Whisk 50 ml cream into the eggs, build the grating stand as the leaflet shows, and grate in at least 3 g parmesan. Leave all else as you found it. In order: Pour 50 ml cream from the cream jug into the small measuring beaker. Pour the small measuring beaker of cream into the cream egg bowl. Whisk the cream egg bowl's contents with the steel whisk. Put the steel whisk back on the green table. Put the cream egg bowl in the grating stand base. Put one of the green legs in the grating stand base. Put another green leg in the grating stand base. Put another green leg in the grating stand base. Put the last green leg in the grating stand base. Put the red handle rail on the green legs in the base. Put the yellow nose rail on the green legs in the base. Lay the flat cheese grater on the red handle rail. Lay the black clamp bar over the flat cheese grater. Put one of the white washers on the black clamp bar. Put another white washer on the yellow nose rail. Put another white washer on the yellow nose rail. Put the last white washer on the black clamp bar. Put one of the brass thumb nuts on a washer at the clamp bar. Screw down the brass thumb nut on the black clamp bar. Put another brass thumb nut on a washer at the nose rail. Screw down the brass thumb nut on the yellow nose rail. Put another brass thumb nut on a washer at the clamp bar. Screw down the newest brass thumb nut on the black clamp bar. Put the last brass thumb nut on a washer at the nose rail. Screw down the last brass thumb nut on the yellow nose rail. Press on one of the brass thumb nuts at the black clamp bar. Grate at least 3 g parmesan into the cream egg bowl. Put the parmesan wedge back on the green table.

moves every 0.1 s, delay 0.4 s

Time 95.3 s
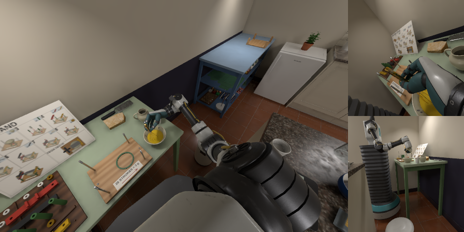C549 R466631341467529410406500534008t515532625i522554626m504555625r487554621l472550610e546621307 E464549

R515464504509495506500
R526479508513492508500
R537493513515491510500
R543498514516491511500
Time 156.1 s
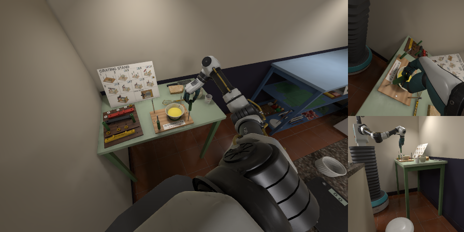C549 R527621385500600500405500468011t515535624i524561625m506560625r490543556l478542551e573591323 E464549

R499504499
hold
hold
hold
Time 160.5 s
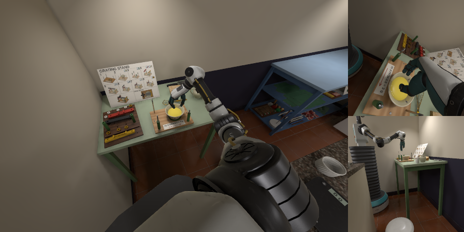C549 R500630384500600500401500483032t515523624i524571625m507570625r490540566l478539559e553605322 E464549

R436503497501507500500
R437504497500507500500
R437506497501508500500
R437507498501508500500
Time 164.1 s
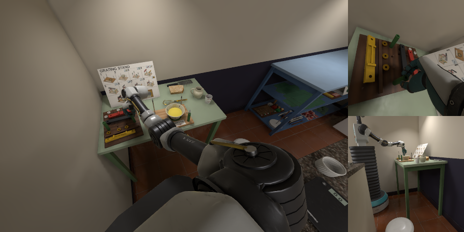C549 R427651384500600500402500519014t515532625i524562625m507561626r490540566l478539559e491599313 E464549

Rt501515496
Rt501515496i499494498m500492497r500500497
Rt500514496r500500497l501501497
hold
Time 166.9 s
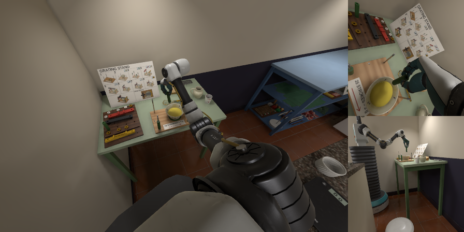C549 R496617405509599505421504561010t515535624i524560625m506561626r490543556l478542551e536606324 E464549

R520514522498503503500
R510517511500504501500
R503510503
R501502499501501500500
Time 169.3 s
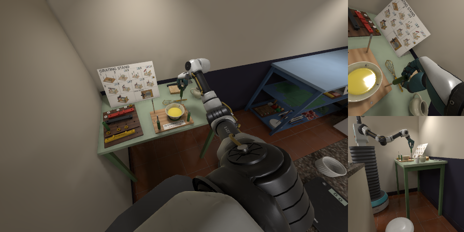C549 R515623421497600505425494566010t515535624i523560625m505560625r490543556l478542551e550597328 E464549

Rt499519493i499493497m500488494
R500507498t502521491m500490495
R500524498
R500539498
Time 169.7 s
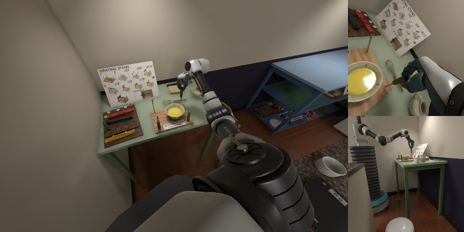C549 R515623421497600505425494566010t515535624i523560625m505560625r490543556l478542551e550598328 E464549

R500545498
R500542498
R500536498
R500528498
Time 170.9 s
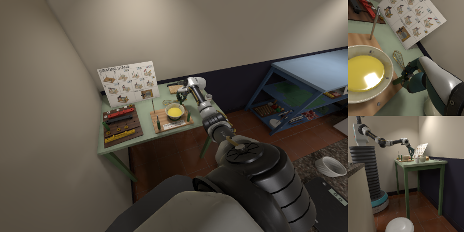C549 R515650421497600505425494566010t516536624i524561624m506561625r490543556l478542551e546604324 E464549

Rt500498500i500502500m500502500
R500498498t500496500i500504500m500504500
Rt500490500i500510500m500509500r500499502l500499501
Rt500489500i500510500m500509499r500497503l501497503
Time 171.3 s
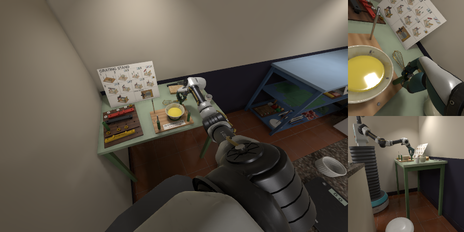C549 R515650421497600505425494566011t516535624i524561625m506562626r490543556l478542551e546604324 E464549

Rt500492500i500505500m501505499r500498506l500498505
Rr500499504
Rl500500502
Ri500499501r500500502l501500502
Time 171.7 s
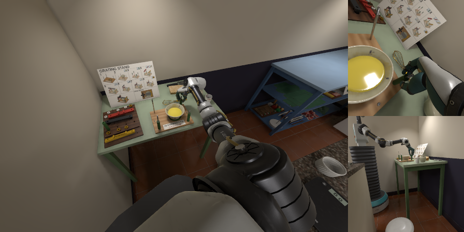C549 R515650421497600505425494566025t516528624i524568625m506568626r490542557l478541551e546604324 E464549

Rr500500502
Rr500500502
Rr500500502l500500502
R500494498r500500502
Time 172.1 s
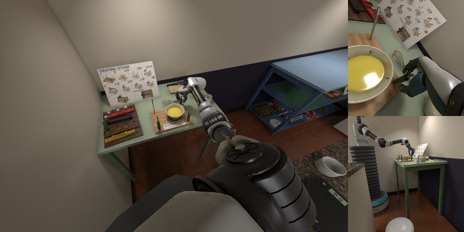C549 R515650421497600505425494566033t515523624i524571625m506571625r490541562l478539556e546604324 E464549

R500476498r500500502l500500502
R497458497
R486456491500497500500
R472471482499494500500
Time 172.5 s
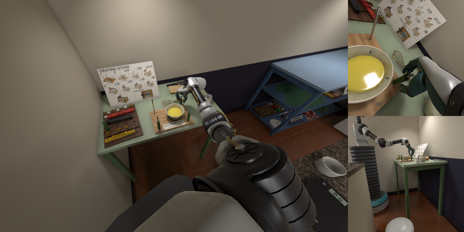C549 R515650421497600505425494566033t515523624i524570626m507571625r490540565l478539559e546604324 E464549

R459489475499492499500
R455500473499492499500
R468503481499494499500
R485501490
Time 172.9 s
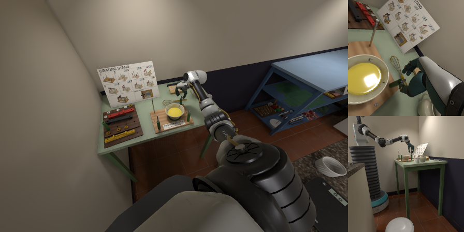C549 R510637418497600505423494563033t515523624i524570626m507571625r490540566l478539560e547603325 E464549

hold
hold
hold
hold
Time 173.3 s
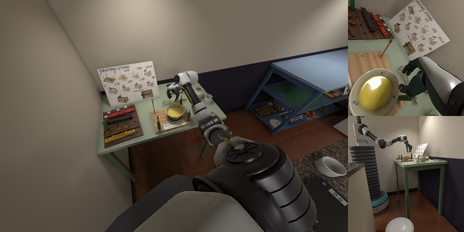C549 R499637411498600504418496557033t515523624i524570626m507571625r490540566l478539560e542607323 E464549

B501499504
B505497516
B511494533
B517491550
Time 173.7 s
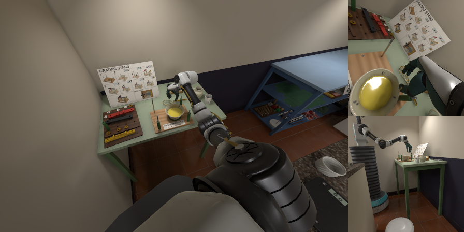C549 R499637411498600504418496557033t515523624i524570626m507571625r490540566l478539560e542607322 E464549

B522488562
R498501502 B525487570
B525487571
B523488566
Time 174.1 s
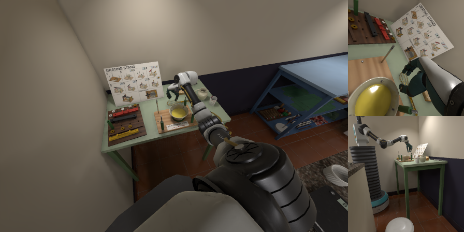C549 R498637412497600504418496557033t515523624i524570626m507571625r490540566l478539560e541607324 E464549

B520490558
B515493543
B509495527
hold
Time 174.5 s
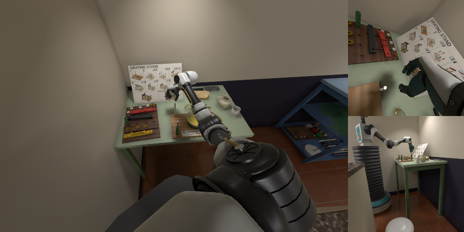C549 R498638411498600503418496557033t515523624i524570626m507571625r490540566l478539560e544607319 E464549

hold
hold
hold
hold
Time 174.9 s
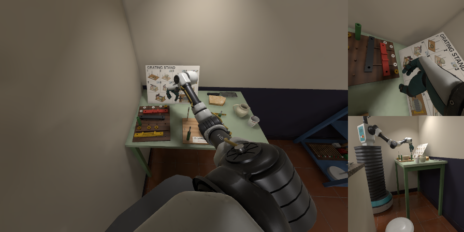C549 R499637410498600504418496557033t515523624i524570626m507571625r490540566l478539560e543607321 E464549

R480501489499497499500
R461502476499493498500
R446502466499491498500
R445500465499492498500
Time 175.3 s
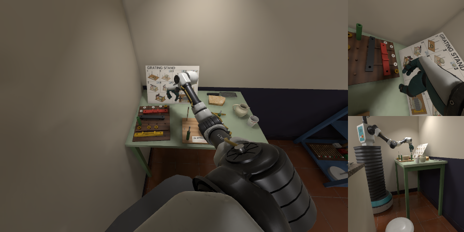C549 R499637411498600504418496557033t515523624i524570626m507571625r490540566l478539560e542607323 E464549

R446499467499493499500
R447498468499493499500
R446499468499492500500
R446499468499492500500
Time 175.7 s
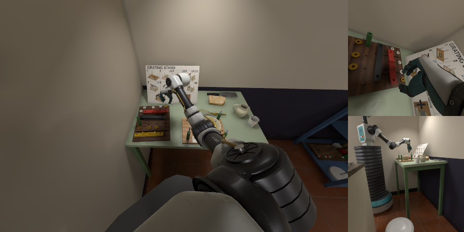C549 R485638403499600502414498550033t515523624i524570626m507571625r490540566l478539560e534611319 E464549

R445500468499492500500
R446501469499492500500
R448507469500492500500
R454512473500493500500
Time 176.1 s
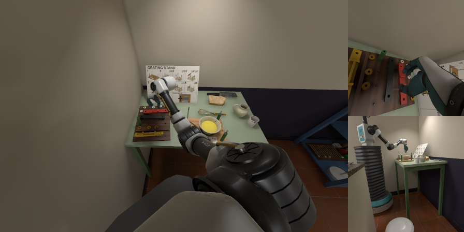C549 R465639391500600501409500542033t515523624i524570626m507571625r490540566l478539560e520614314 E464549

R469511481500495500500
hold
hold
R501498499
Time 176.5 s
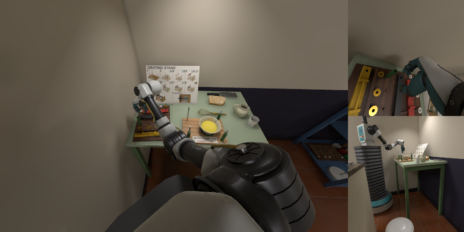C549 R446641380500600500405500532033t515523624i524570626m507571625r490540566l478539560e504614307 E464549

hold
R499504498
R498514499
R499521499
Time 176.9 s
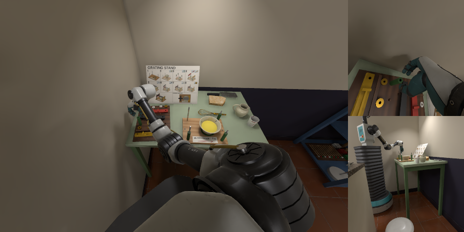C549 R440643377500600500404500529033t515523624i524570626m507571625r490540566l478539560e499613304 E464549

R499520500
R500514499
R500507499
hold
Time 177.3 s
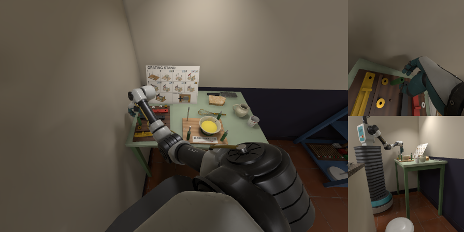C549 R440648377500600500404500529033t515523624i524570626m507571625r490540566l478539560e499614304 E464549

hold
hold
Rt500504501i500494500m500496501
hold
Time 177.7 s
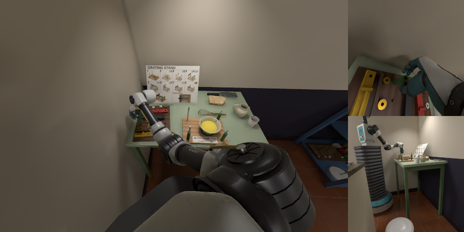C549 R440652377500600500404500529033t515523624i524570626m507571625r490540566l478539560e500615303 E464549

Rt500504500i500493499m500496500
Rt499506500i500493500m500494500
Rt499506500m500494500
Ri500495500m500495500
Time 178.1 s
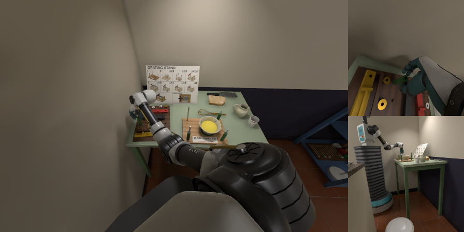C549 R440652377500600500404500529029t516524625i524567626m507569625r490540566l478539560e500615303 E464549

Rt500506500i499493500m500494500
Rt500500499i499498500m500494500
Ri499499499m500494500
Rt501509498i499494498m500498499
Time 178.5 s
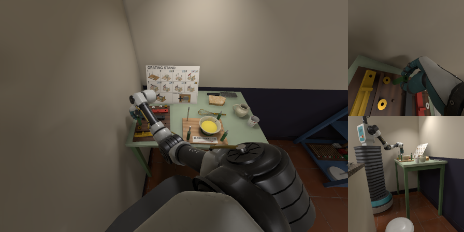C549 R440652377500600500404500529015t515531625i524560626m506562626r490540566l478539560e500615303 E464549

Rt502518495i499491497m499497497r500500498l501500498
R500498498t502522494i498490497m499496497r500500497
Rt502519494m499494496l501500497
Rt503517495i498489496m500493497r500500497l501500497
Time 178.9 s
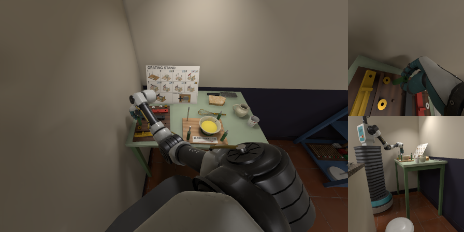C549 R440652377500600500404500529014t514529625i524558626m507557626r490540566l478539560e500615303 E464549

Rr500500497
Rl500500498
Rr500500497l500500498
R500496499
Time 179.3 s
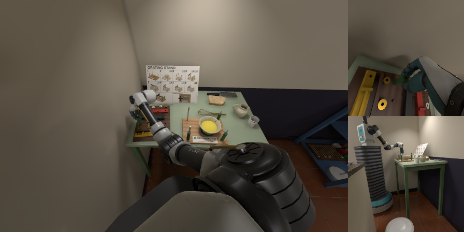C549 R440652377500600500404500529010t513533624i524558626m506559625r490540563l479539557e500615303 E464549

R500488499r500501497l500501498
R502478499
R512469501501497499500
R526467502502495498500t504517495i496489496r499501498l500501499
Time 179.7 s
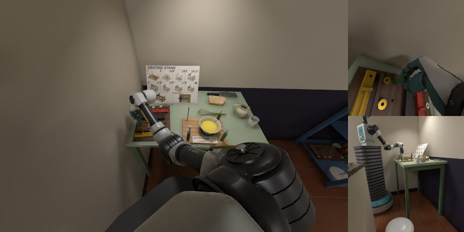C549 R440652377500600500404500529010t514533624i526557626m506559625r490540559l479539554e500615303 E464549

R541467505503493497500
R550471506503493496500t504518494l500501499
R556472506503493496500t504520493i497487495m500492496r500502499l500501499
R557474505503493496500t504522492i497486495m499491496
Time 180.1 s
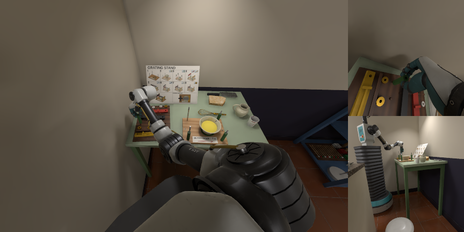C549 R444642378501600501404501526010t514533624i525557626m506558625r490541557l479540552e502614305 E464549

R557475505502493497500t504523492
R557475505502492497500
R557475505500492498500
R558475505500491499500
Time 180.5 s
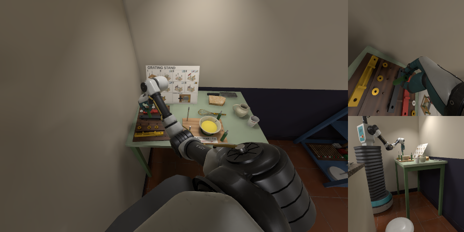C549 R461634380505600505402504519010t514533625i525557626m506558625r490543556l478542551e511615309 E464549

R559475504499491500500i496485494m500491495
R558475503498490500500
R557474503497490501500
R557475503496489502500
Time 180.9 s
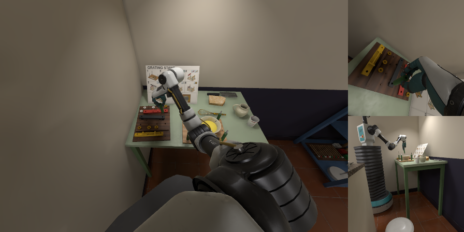C549 R485624383507599508401507508009t514534624i525557626m505558625r490543556l478542551e537612318 E464549

R555478502495488503500
R550481501495488504500t504516495i497488496m501494498
R540491500495489503500
R530500499496491503500
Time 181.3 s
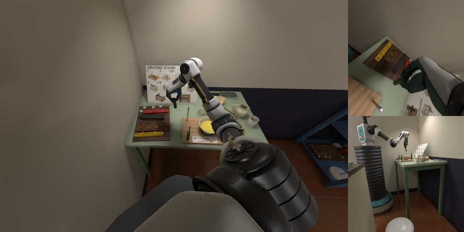C549 R504616385506600507400506496009t514534625i525557626m505558625r490543556l478542551e556603322 E464549

R516503498t503516495i497487495
R507501499
R500499499500499500500
hold
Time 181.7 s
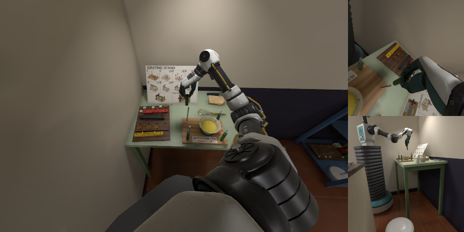C549 R522611385501600502402501481010t515533625i525558627m506559625r490543556l478542551e573589324 E464549

hold
hold
R499502499498500499500
R497505500496500499500
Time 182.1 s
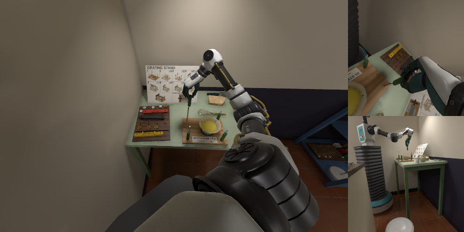C549 R525612385500600500403500477010t514533625i525557626m507558625r490543556l478542551e575587323 E464549

R497504500496500499500
R497501499
hold
hold
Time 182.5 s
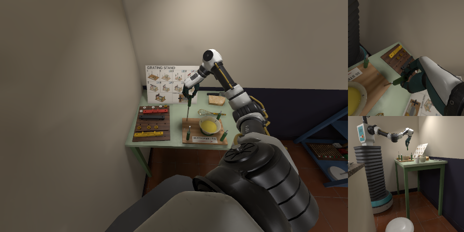C549 R524613385500600498403500477010t514533625i525557626m507558625r490543556l478542551e573589324 E464549

hold
hold
R500499499
R500501499
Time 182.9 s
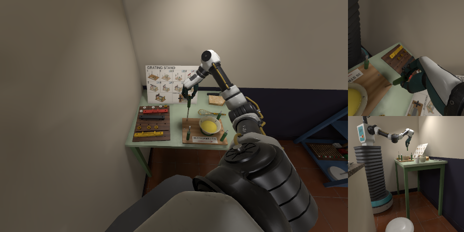C549 R524614385501600496403500477010t514533625i525557626m507558625r490543556l478542551e571589325 E464549

R500503499
R499504498
hold
R499500498
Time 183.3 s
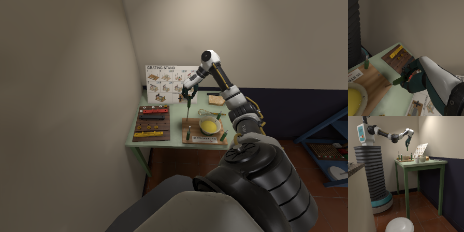C549 R524614386501600496403500477010t514533625i525557626m507558625r490543556l478542551e571590325 E464549

hold
hold
R500507499t502517494i497490496m499493497
R500523499
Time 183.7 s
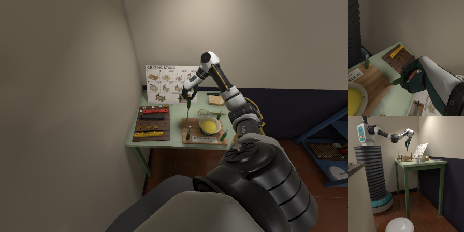C549 R524616385501600496403500477010t514533625i525557626m507558625r490543556l478542551e571590324 E464549

R500538499
R500544498
R499544499
R499543499t503518494i498489496
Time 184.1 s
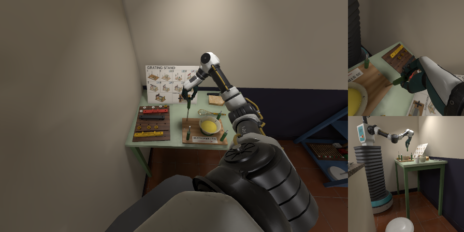C549 R524619386501600496403500477010t514533624i524558626m506558625r490543556l478542551e571591324 E464549

R499539499t503517495
R498533499t503519494m500493497
R498526499t503517495m500494497
R499521499t503518494
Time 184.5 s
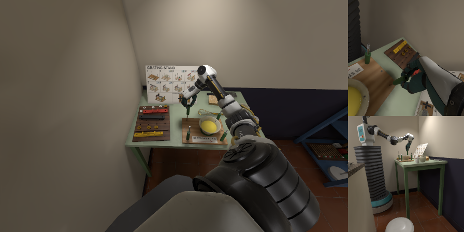C549 R524634386501600496403500477010t514533625i524557626m506558625r490543556l478542551e569596321 E464549

R499514499t503521493i496488496m500493496
R499507499t503523492i496487495m500492496
Rt502518494i497490496m500494497
Rt503520494i497489496m500493497
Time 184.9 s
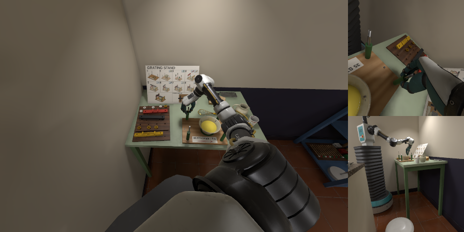C549 R524647385501600496403500477010t514532625i525557626m506557625r490543556l478542551e566601319 E464549

Rt503522492i497488495m499492496
Rt502517494i498490496m499494497
Rt501506498i499497499m500498499
Rt500499500i500501500m501501500
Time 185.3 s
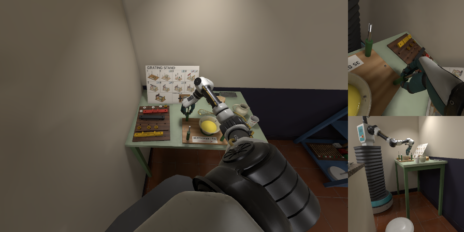C549 R524650386501600496403500477010t514532625i525557626m506558625r490543556l478542551e564603319 E464549

Rt500497500i500504500m501504500
Rt500495500i500505500m500505500
Rt500489499i501515499m500513500r500498504l500498504
Rt501491499i499512499m500510500r500499503l500499503
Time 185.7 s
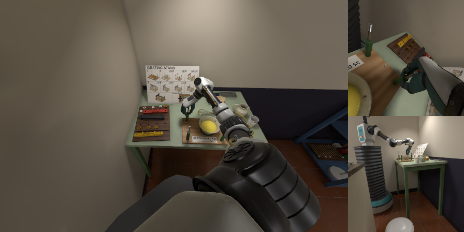C549 R524650386501600496403500477011t514532625i525557626m506558625r490543556l478542551e564603319 E464549

Rt501496500i499507500r500498507l501498506
Rt501501500r500499504l501500503
Ri499499500r500500504l500500503
Rr500500502l500500502
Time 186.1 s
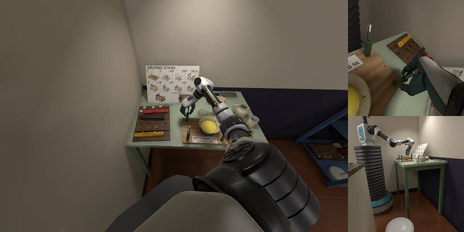C549 R524650386501600496403500477033t514522624i525570625m506569625r490542559l478540554e564603319 E464549

Rr500500502
Rm500500501
Rr500500502l501500501
Rr500499501
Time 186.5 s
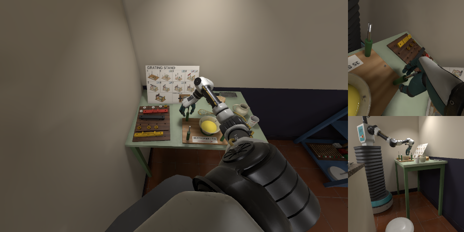C549 R524650386501600496403500477033t515523624i524571626m507571625r490541563l478540557e564603319 E464549

Rr500499501
R500487498l500499501
R500467498
R500450499
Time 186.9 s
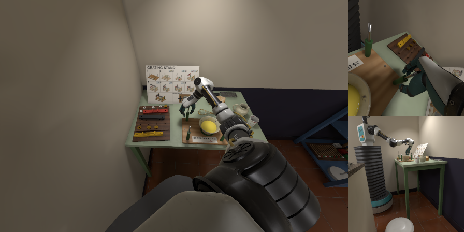C549 R524650386501600496403500477033t515523624i523571625m507571626r490541565l479540559e564603319 E464549

R499442499
R499452498
R499471498
hold
